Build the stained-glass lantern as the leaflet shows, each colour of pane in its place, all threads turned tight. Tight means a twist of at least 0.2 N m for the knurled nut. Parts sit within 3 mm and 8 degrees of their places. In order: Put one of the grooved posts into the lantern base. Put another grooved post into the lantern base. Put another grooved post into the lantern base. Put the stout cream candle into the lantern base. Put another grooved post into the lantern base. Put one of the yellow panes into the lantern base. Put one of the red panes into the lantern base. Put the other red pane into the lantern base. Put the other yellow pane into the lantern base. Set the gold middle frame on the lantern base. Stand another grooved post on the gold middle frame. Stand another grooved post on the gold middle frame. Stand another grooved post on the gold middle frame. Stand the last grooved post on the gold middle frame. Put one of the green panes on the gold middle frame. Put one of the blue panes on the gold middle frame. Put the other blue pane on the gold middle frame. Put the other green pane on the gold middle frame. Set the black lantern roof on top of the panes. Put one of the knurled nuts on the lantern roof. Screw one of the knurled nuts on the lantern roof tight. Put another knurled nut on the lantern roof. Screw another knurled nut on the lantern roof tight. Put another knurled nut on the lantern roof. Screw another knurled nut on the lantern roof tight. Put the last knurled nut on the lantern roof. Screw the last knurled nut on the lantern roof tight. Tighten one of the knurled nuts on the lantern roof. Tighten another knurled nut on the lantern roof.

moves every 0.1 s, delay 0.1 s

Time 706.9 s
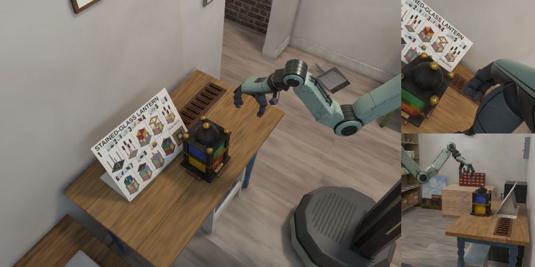C553 R549729462500600500419500559069t519512649i531600650m508600649r487549580e638731449

done
